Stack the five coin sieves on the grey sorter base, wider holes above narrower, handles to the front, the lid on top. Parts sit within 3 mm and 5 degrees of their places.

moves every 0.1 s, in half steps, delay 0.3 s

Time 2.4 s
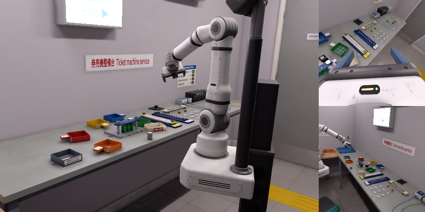C513 R525553681513552585594467505110e567483564

hold
B500500498
B500500492
B500500482
B500500470
R502500501 B500500458
B500500447
R502500501 B500500436
B500500426
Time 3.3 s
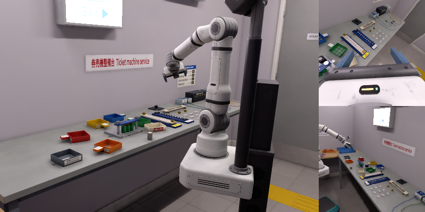C513 R529552682516552584594467502110e568483565

B500500416
B500500407
R503500500 B500500400
B500499393
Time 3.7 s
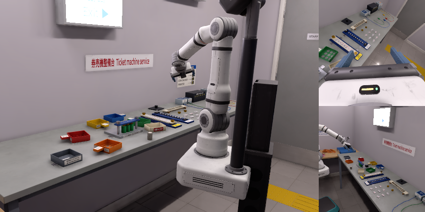C513 R548552689528552581594467488110e568483566

R502500501500502500500 B500500388
B500500383
R500500500 B501499378
B500501375
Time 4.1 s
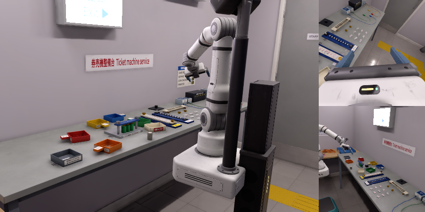C513 R575552692545552573589467469110e569483568

B499501373
B501498377
B501498379
B498502385
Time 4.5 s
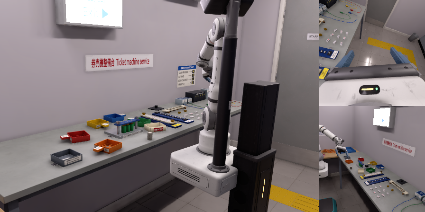C513 R603552690560552561580467450110e571483571

B500498391
B502495401
B499500411
R491492488 B498500417
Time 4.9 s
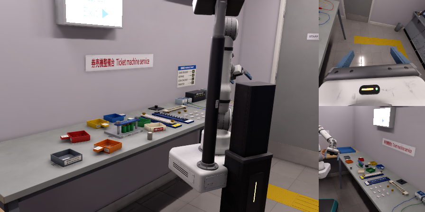C513 R639551677575551542562467429110e574483573

B500496428
B499497433
B499498441
R492494494 B500496452
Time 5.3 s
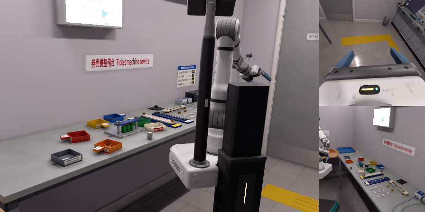C513 R657552666581551529550467420110e576483574

B500496461
R502502504500498500500 B499497470
R494496495
B505496494
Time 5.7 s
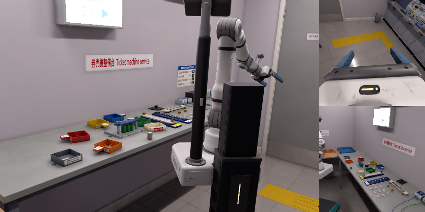C513 R670553658583552519540467414110e577483575

R501502506 B513496509
B522497529
B531499550
R499500504 B538501573
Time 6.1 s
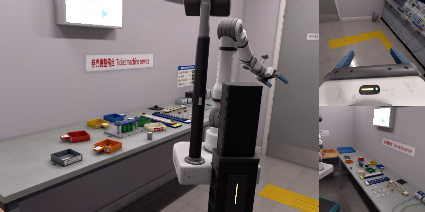C513 R673553655584552517537467413110e577483577

R496500505 B545502589
B550504600
B553506607
B554507611
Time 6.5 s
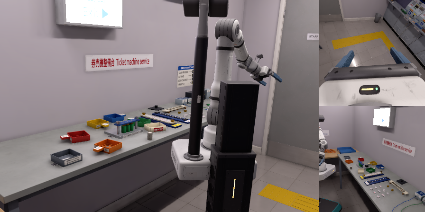C513 R663552679582552523544467417110e574483592

R497500500 B552508610
B550510602
B546511590
B537509576
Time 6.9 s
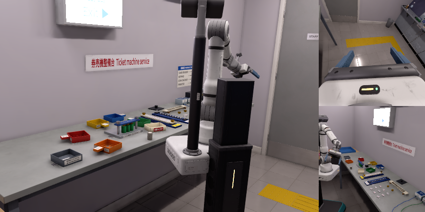C513 R640552710577552537558467426110e567483612

R509500494 B530512555
B520514526
R500498497 B509514507
R511498496
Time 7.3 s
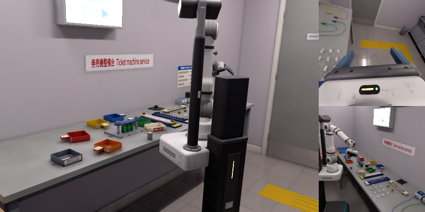C513 R605553742566552555574467441110e559483626

hold
hold
hold
hold
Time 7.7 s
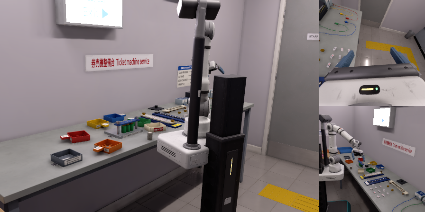C513 R601552745565552556575467443110e557483629

hold
hold
hold
hold
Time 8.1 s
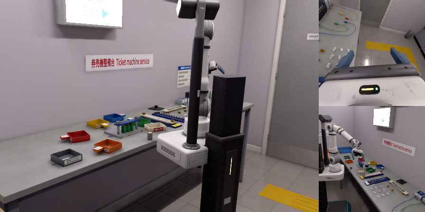C513 R601552745565552556575467443110e557483629

R500500500
R496502499500500500460 B500500500
R478508499500496500460
R454516501499492502460
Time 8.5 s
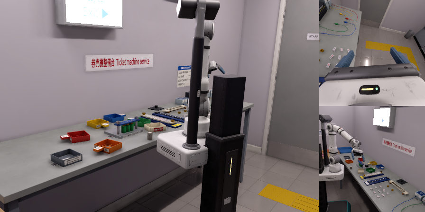C513 R601552745565552556575467443110e557483629

R429524494499486502460
R408532493498482503460
R388542496498478503460
R380544493499474504460
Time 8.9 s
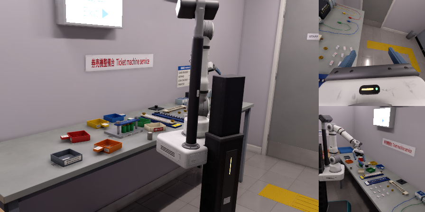C513 R590556744560552560579467449084e557483628

R379544485498472506460
R378544483497474508467
R376548482497474508500
R378548479495472506500
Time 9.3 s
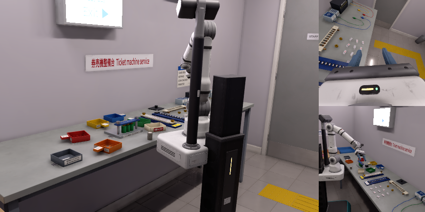C513 R565565741547555569588469464048e559484626

R380546473495472506500
R380544467494472508500
R379544465496472509500
R382544461493472510500
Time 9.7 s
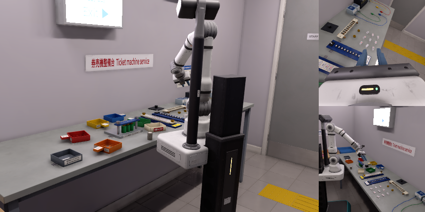C513 R544574736533558574594472480029e559483628

R382544457493474510500
R383542453493474510500
R385542447491474508500
R387540441491474508500
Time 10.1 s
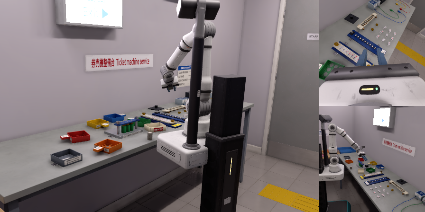C513 R516584727513563577597478501029e556483633

R392540434491474508500
R397540428492472507500
R402540421492472507500
R405538416490474507500
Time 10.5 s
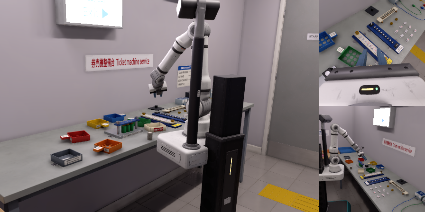C513 R494592713496567574596483520029e550484637

R410538410490474507500
R415536404491474506500
R422536397489474504500
R429536394489472504500
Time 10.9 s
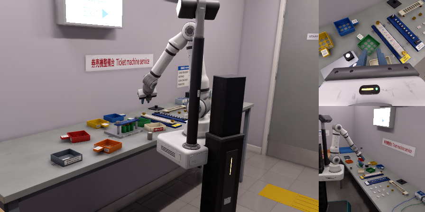C513 R475600695480571568591489539029e542485637

R437536390489472504500
R445536386490472503500
R451538381490472503500
R459538382492472501500
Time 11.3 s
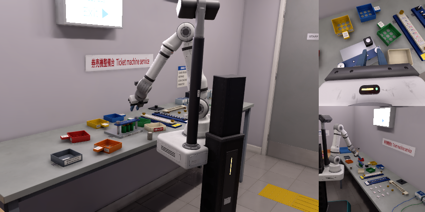C513 R462607673466574558583494556029e534486635

R465540379493472500500
R471542378493472500500
R477544378493474500500
R481542381494474498500
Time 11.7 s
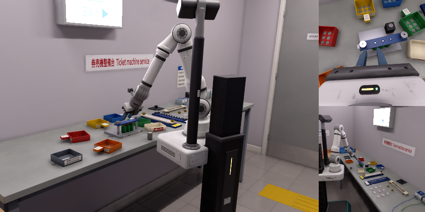C513 R454615648456577546570497571029e526489628

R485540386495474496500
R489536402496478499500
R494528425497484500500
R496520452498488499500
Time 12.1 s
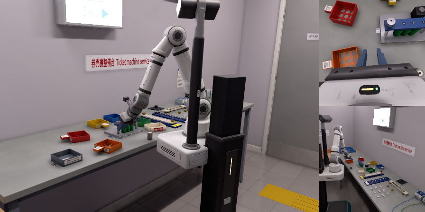C513 R451622627450578537558498582029e518492618

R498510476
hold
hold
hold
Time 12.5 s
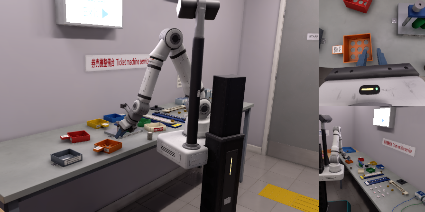C513 R451627615447579531550499586029e514495612

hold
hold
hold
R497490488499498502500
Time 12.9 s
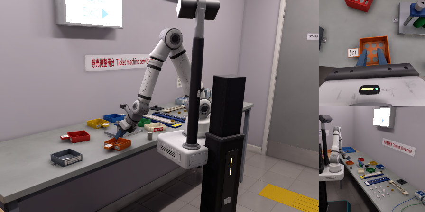C513 R451627615447579531550499587029e514495612

R495480476499498504500
R495482466500498503500
R498494463
R498508466500500497500
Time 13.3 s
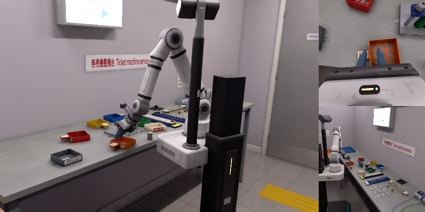C513 R450624612446578530549500587029e516494612

R499516472498500496500
R499512484500500497500
hold
hold
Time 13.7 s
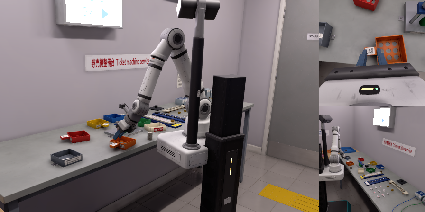C513 R450626606447579530549500587029e515496608

hold
R505504506
R510508513
R513512522
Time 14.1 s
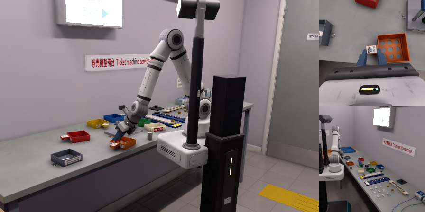C513 R450626606447579530549500587029e515496607

R512518527
R505526524
R497532518
R489532512
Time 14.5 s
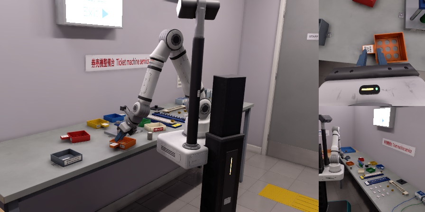C513 R452629610447579530549500587029e514496608

R487530510500500500485
R488524509
R492524507501500498471
hold
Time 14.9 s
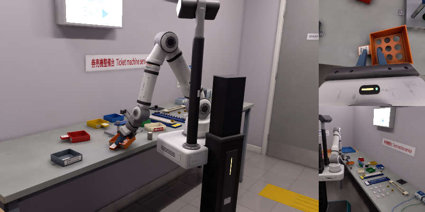C513 R450634612446579530549500587025e507500607

hold
hold
hold
hold
hold
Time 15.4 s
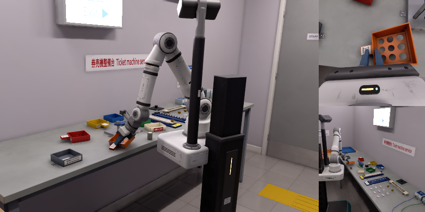C513 R449634612445578530549501587016e507500607

hold
hold
hold
hold
hold
hold
hold
hold
hold
hold
hold
hold
hold
hold
hold
hold
hold
hold
hold
hold
hold
hold
hold
hold
hold
hold
hold
hold
R500524507
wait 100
R500516503500500497512
R503508500500500500519
R501502498
R500496497501500498514
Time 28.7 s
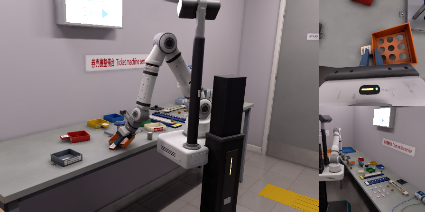C513 R449634612445578530549501587016e507500607

R500488500
R502486501500500497504
R501488498
R500486497500500500516
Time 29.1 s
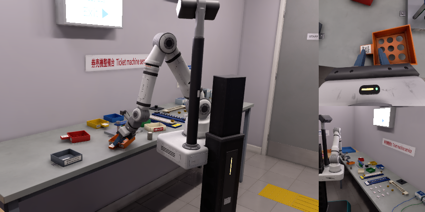C513 R449633612445578530549501587038e508500607

R503482492500500500500
R507476490500500497524
R508474486
R509474484500500497500
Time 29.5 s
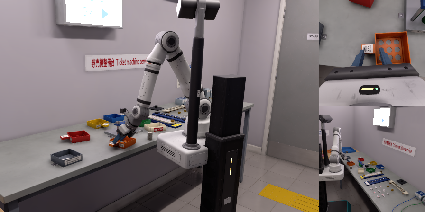C513 R450630612446578530549501587058e511498609

R506484489500500497500
hold
R500502500
hold
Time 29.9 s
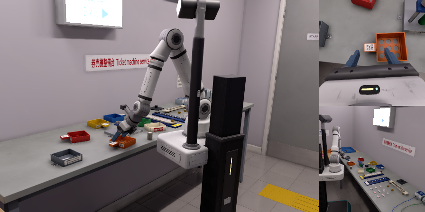C513 R452625609447579530549500587074e517495610

R500502500
R493510502500502500500
R486520505500504500500
R481532508501506498500
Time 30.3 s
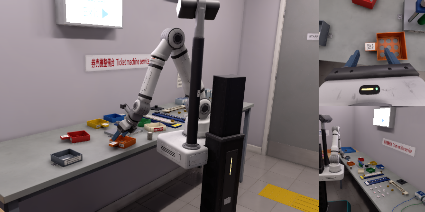C513 R452625609447580530549500587074e516495610

R477538510500506500500
R480540510500504500500
R483534510500502500485
R490524507
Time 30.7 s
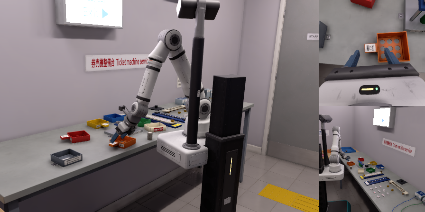C513 R448631610449580532552499585074e509499608

R494516505
R498508503
R499502502
hold
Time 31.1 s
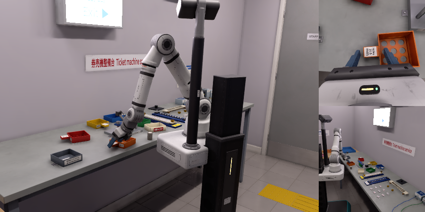C513 R445636612449580532553499585061e503503606

R500500500500500500477
hold
hold
hold
